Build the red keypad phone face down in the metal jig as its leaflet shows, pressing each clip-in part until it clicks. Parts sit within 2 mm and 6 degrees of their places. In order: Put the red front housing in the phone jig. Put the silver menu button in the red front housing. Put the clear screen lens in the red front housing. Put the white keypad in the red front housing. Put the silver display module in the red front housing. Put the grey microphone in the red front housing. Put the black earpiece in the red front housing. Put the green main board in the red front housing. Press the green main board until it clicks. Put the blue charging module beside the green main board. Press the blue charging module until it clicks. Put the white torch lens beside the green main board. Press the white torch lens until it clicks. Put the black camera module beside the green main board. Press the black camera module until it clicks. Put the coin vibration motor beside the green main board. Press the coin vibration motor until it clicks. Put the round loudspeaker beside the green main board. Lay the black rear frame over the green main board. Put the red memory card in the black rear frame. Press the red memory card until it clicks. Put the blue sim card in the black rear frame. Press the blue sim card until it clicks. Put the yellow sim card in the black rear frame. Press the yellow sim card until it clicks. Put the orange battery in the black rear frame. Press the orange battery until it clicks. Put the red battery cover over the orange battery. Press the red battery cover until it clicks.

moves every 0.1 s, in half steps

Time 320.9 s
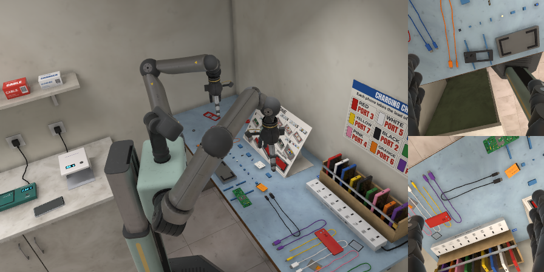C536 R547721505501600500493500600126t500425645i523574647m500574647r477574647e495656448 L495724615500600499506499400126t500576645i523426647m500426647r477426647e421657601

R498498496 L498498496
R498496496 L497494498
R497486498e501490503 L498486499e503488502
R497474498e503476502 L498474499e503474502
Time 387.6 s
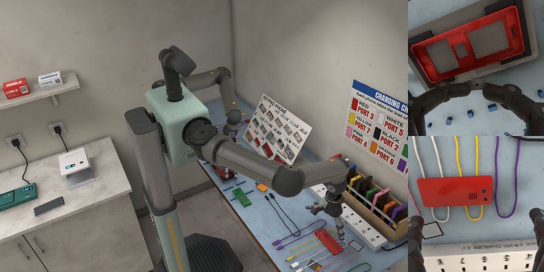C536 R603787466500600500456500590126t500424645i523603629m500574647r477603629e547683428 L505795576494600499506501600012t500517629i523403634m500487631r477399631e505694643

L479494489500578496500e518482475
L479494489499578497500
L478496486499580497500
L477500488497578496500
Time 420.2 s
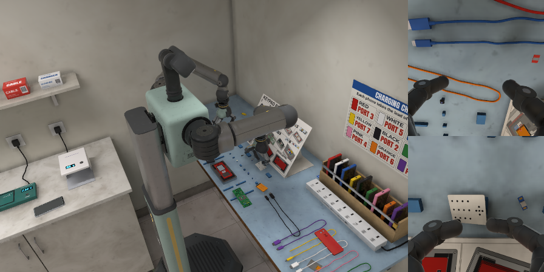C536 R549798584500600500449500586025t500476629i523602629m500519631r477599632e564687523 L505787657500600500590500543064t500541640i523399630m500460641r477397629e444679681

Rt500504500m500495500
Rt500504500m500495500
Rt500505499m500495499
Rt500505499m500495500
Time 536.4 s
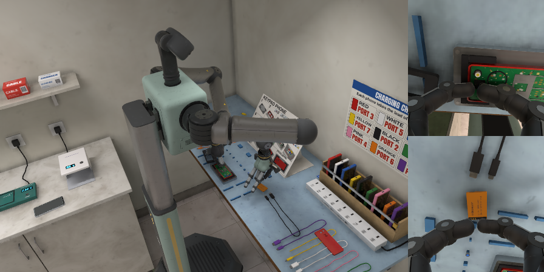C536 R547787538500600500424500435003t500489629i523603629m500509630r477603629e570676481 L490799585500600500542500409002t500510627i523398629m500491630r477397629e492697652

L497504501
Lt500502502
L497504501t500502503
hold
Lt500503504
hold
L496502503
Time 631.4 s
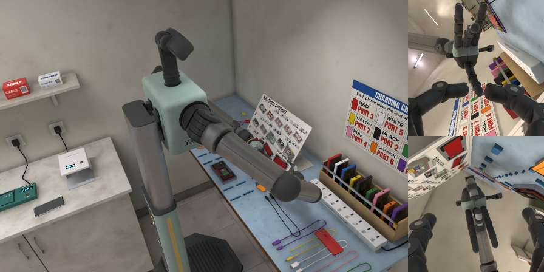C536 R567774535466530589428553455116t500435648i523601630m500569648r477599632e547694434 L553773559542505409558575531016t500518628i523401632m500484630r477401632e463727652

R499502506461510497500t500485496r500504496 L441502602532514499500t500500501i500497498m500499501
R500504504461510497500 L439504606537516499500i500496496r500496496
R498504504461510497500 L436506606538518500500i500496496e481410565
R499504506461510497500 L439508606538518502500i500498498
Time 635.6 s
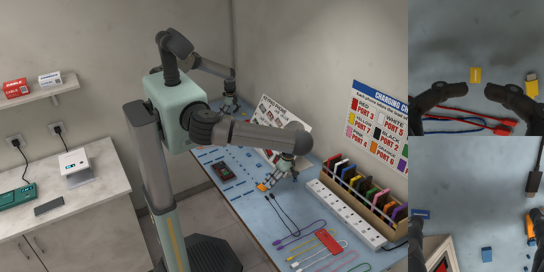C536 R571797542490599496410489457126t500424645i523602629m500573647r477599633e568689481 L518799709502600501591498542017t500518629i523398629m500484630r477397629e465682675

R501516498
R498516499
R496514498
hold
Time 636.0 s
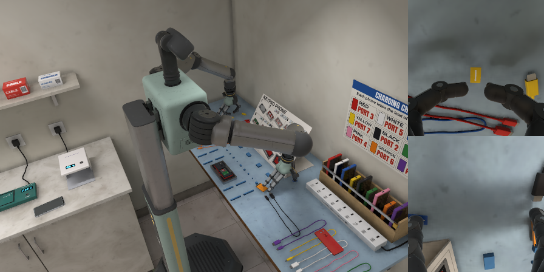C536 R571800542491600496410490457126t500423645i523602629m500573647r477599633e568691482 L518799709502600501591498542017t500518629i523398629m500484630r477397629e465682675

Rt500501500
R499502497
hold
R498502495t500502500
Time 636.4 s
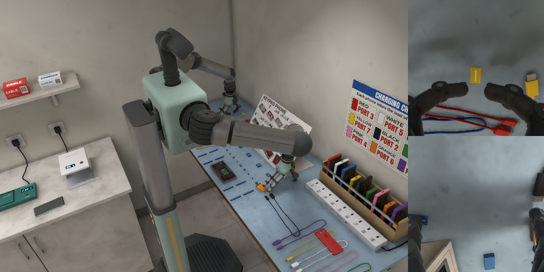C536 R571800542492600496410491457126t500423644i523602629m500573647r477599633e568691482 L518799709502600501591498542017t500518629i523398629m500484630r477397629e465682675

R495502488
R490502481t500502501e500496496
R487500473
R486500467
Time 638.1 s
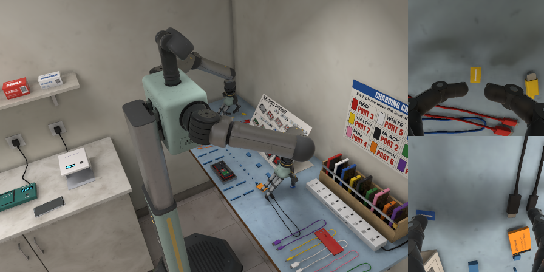C536 R568797533491599496410490457123t500430646i523602629m500570647r477599633e567688472 L518799709502600501591498542017t500518629i523398629m500484630r477397629e465682675

R515492506t500508499m500490499
R515494506t500509499m500490499
R515496506t500508500m500490500
R514496508501502498500t500507500m500489500
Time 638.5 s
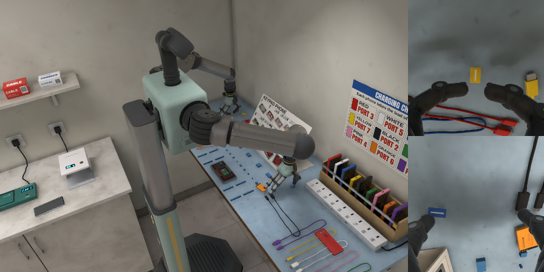C536 R572796534491599496410490457101t500439645i523602629m500558647r477599633e568688474 L518799709502600501591498542017t500518629i523398629m500484630r477397629e465682675

R514498508502508496500t500506500m500489500
R515498506502512496500t500506499m500488500
R515500506502512496500t500507500m500488496
R515502506502512496500t500507499m500488491
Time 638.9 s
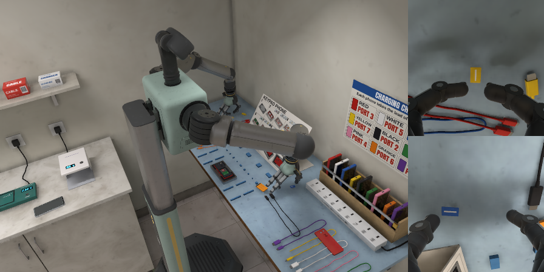C536 R576796536493600498407492465079t500446645i523602629m500543645r477599633e568688475 L518799709502600501591498542017t500518629i523398629m500484630r477397629e465682675

R513502505502512496500t500508500m500489487
R513500505501512494500t500509498m500490488
R515502506501512494500t500509495m500490492
R515502506503512495500t500510491m500490496
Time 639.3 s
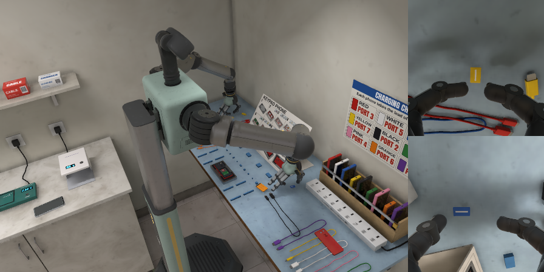C536 R579797538496600499404496474056t500456643i523602629m500529631r477599633e568688476 L518799709502600501591498542017t500518629i523398629m500484630r477397629e465682675

R515502506502514496500t500509489m500491499
R515502506500512496500t500510488m500495500
R512504507500508496500t500510491m500497500
R511506506501506498500t500508495
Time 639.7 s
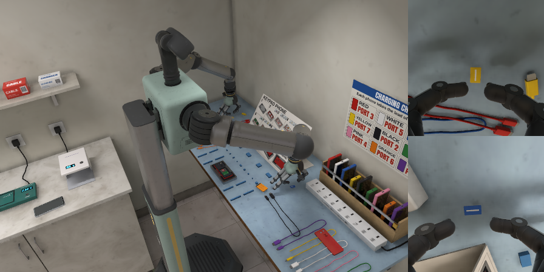C536 R583798540499600500402499481037t500469629i523602629m500523631r477599633e568689477 L518799709502600501591498542017t500518629i523398629m500484630r477397629e465682675

R512510504t500507499
R510510503t500506501
R504506500t500505501r500502498
hold
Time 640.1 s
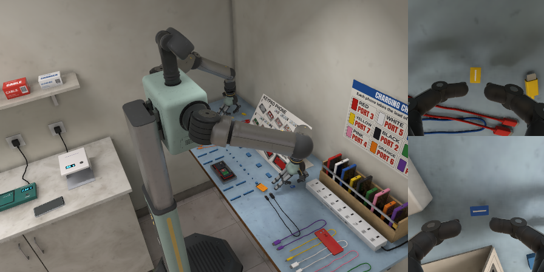C536 R585800541499600500402499482030t500475629i523602629m500522631r477598633e568691479 L518799709502600501591498542017t500518629i523398629m500484630r477397629e465682675

hold
Rr500505496
hold
hold
hold
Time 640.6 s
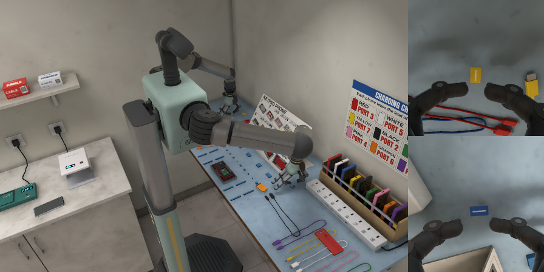C536 R584800541499600500402499482029t500476629i523602629m500522631r477601631e568691479 L518799709502600501591498542017t500518629i523398629m500484630r477397629e465682675

R495516497r500502498
R489532494
R492530494
R497520496r500503498
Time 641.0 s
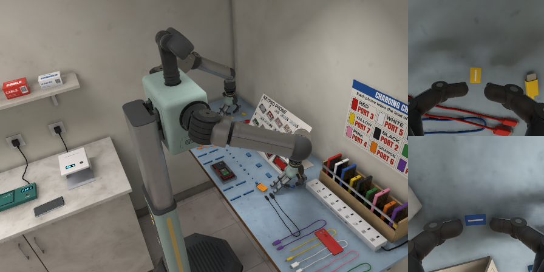C536 R583805540499600500402499482028t500476629i523602629m500522631r477600631e567693479 L518799709502600501591498542017t500518629i523398629m500484630r477397629e465682675

hold
Rr500502498
R496506498
hold
Rt500501501m500498501
Rt500504501m500495501
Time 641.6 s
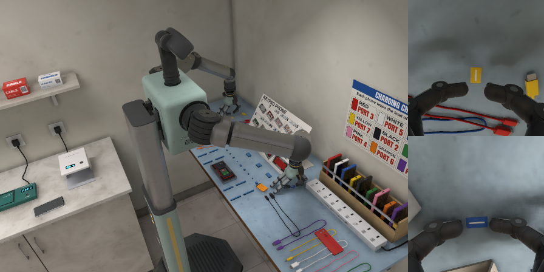C536 R584806540500600500402500482028t500477628i523602629m500522630r477603629e567694480 L518799709502600501591498542017t500518629i523398629m500484630r477397629e465682675

hold
Rm500495501
R496504495t500503501m500495501
hold
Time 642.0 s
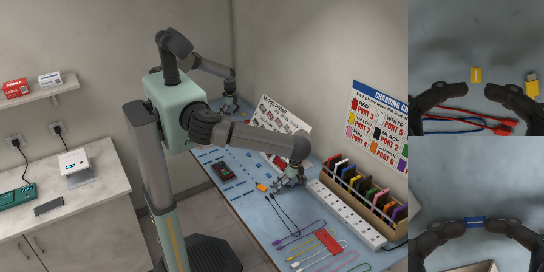C536 R583806540499600500402500482019t500480629i523602629m500517631r477603629e567694480 L518799709502600501591498542017t500518629i523398629m500484630r477397629e465682675

Rt500498500m500499500
Rt500500499i500497502m500497498r500496503
Ri500494505r500494505
Rt500502500i500494505m500497499r500494505
R497500496i500495504r500495504
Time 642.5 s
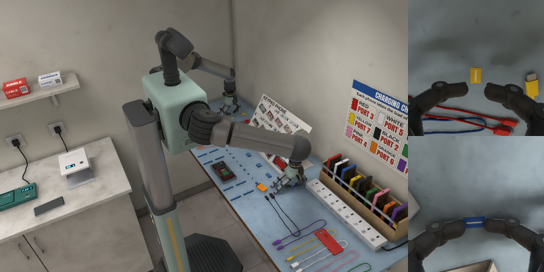C536 R583806540499600500402499482019t500479628i523599632m500516630r477599632e567694480 L518799709502600501591498542017t500518629i523398629m500484630r477397629e465682675

R497496496i500494505r500494505
R499488497
R499478497i500494504m500497499r500494504e504484500
R499474497i500497502r500497502
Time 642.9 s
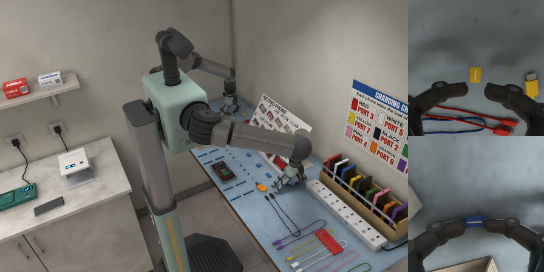C536 R583804540499600500402499482019t500479629i523594637m500516630r477593637e567692479 L518799709502600501591498542017t500518629i523398629m500484630r477397629e465682675

R499480497
Ri500499501r500499501
hold
hold
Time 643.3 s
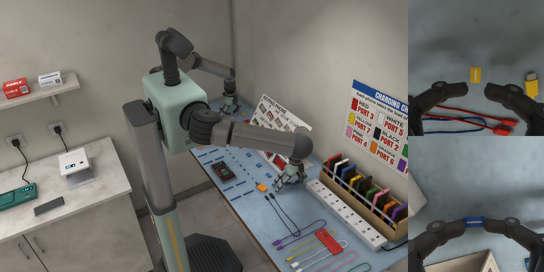C536 R583801540499600500402499482019t500479629i523591638m500516630r477591638e568691478 L518799709502600501591498542017t500518629i523398629m500484630r477397629e465682675

R486484501500492500500
R469470506500484500500i500500499r500501499
R456470510501474498500i500501499
R447478515501468498500i500502498r500502498
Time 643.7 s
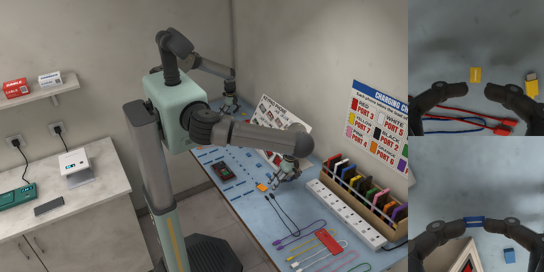C536 R578797542500600500404500470019t500479629i523591638m500516630r477591638e568688478 L518799709502600501591498542017t500518629i523398629m500484630r477397629e465682675

R441484516500464500500
R439486517500462500500i500502499r500502499
R441490516500464500500i500502499r500502499
R443492517500466500500
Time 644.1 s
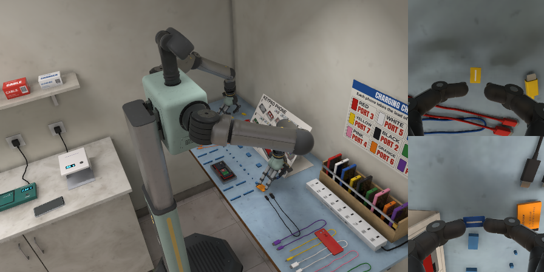C536 R563794547500600500418500442019t500479629i523594636m500516630r477594636e569688480 L518799709502600501591498542017t500518629i523398629m500484630r477397629e465682675

R441492516500464500500
R442494514500464500500
R441496514499464502500e503498533
R441496514499464502500e501500537
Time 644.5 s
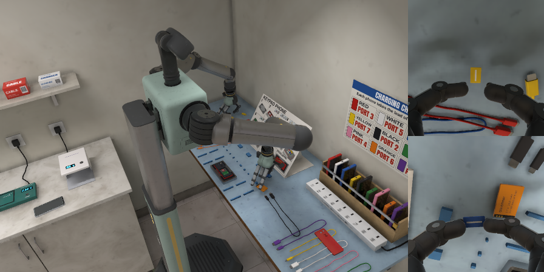C536 R550793550500600499437499422019t500479629i523594636m500516630r477594636e569688487 L518799709502600501591498542017t500518629i523398629m500484630r477397629e465682675

R441496516502464501500e499502536
R440496515502464501500
R442498514500466500500
R441498516500464500500
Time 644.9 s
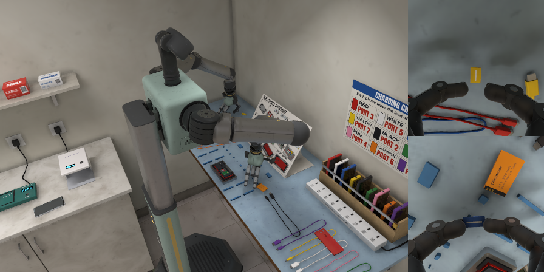C536 R539792554500600500458499409019t500479629i523594636m500516630r477594636e569688495 L518799709502600501591498542017t500518629i523398629m500484630r477397629e465682675

R441500516500464500500
R441500516500464500500
R441500514502464501500
R440500515502464501500
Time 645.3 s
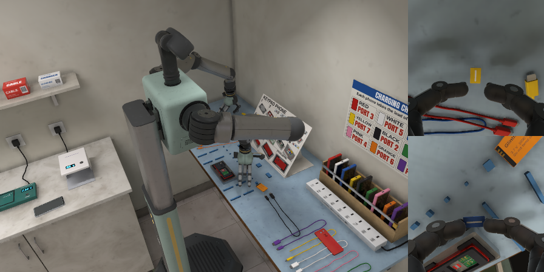C536 R524793559500600500488500401019t500479629i523594636m500516630r477594636e567690505 L518799709502600501591498542017t500518629i523398629m500484630r477397629e465682675

R440502515500464500500
R441502516501464498500
R442502514501464498500
R442504514500464500500i500501499m500498500r500501499
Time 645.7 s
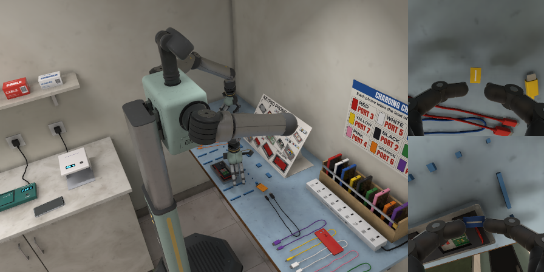C536 R513793562501600500513500401019t500479629i523594636m500516630r477594636e563693517 L518799709502600501591498542017t500518629i523398629m500484630r477397629e465682675

R442506514502466501500
R444508515502466501500
R448510513500468500500
R459512510500474500500
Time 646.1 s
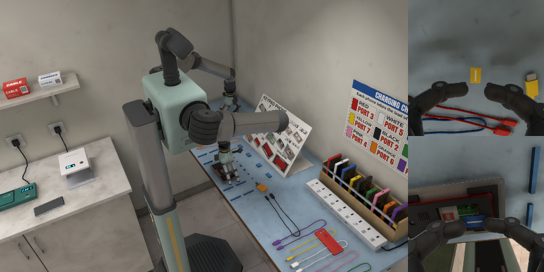C536 R500796566500600500541500409019t500480629i523595635m500516631r477595635e557696528 L518799709502600501591498542017t500518629i523398629m500484630r477397629e465682675

R475508505500486500500
R491502500
hold
hold
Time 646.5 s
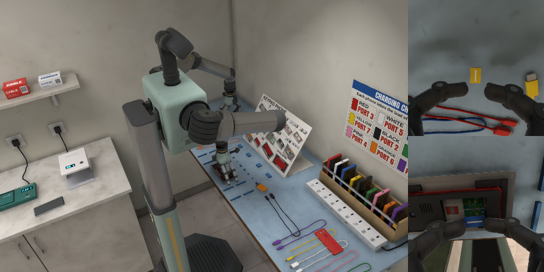C536 R498796567500600500544500410019t500480629i523595635m500516631r477595635e555697531 L518799709502600501591498542017t500518629i523398629m500484630r477397629e465682675

hold
R500504500
R499508502
R498504499502498501500
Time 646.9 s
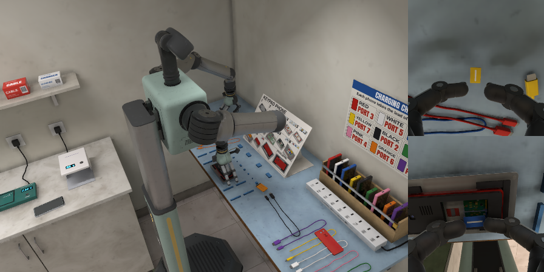C536 R498798567500600500544500410019t500480629i523595635m500516631r477595635e555698531 L518799709502600501591498542017t500518629i523398629m500484630r477397629e465682675

hold
R502500496500500500500
hold
hold
hold
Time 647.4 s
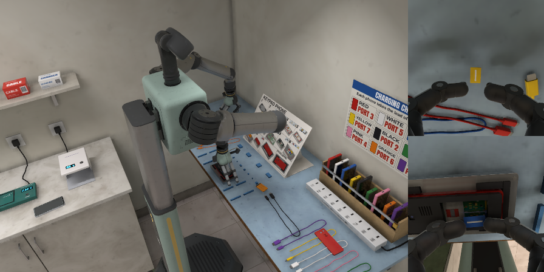C536 R498798567500600500544500410019t500480629i523595635m500516631r477595635e555698530 L518799709502600501591498542017t500518629i523398629m500484630r477397629e465682675

R499502497
R499504497
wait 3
Rt500501499m500499499
Rt500501500m500499500
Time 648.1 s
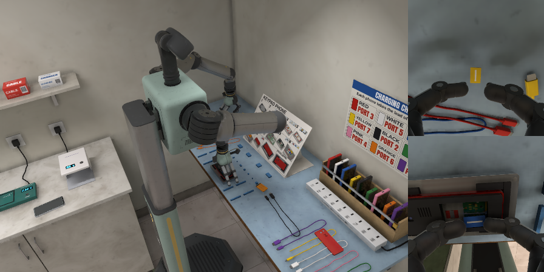C536 R498798567500600500544500410019t500480629i523595635m500516631r477595635e555698530 L518799709502600501591498542017t500518629i523398629m500484630r477397629e465682675

Rt500499500m500501500
hold
Rt500498500m500502500
Rt500496500i500503498m500505500r500503498
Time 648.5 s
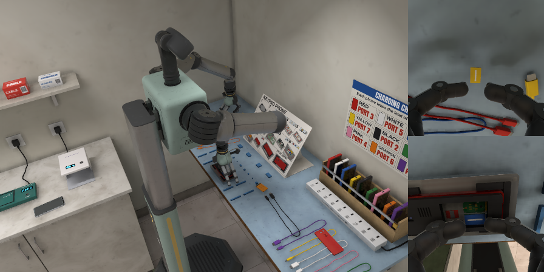C536 R498798567500600500544500410020t500479629i523595635m500517631r477595635e555698530 L518799709502600501591498542017t500518629i523398629m500484630r477397629e465682675

Ri500505496m500505499r500505496
Rt500498500i500506495r500506495
hold
Ri500503497r500503497
